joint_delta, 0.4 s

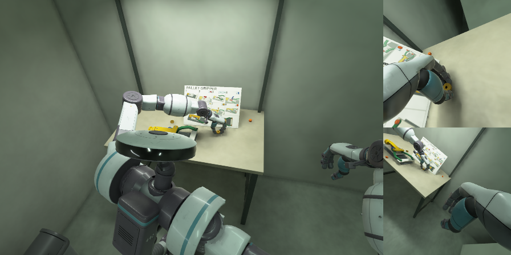R joints 121 93 -60 111 112 -84 -13, 527 -499 385, 0 0 -100, 81 59 0, 28, tips 22 33 153, 34 82 155, 9 82 154. L joints 123 46 -112 93 87 -35 9, 826 166 20, 0 0 -100, -76 65 0, 20, tips 21 -37 153, 34 -76 154, 9 -79 154. Torso joints 421. Base. Camera -159 -375 1075, 58 46 -67, 58 -81 -6

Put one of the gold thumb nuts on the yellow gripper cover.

R500500500500500500500501t500500500m500500500 L504502503503502496500485t501484496i499508498m500508498
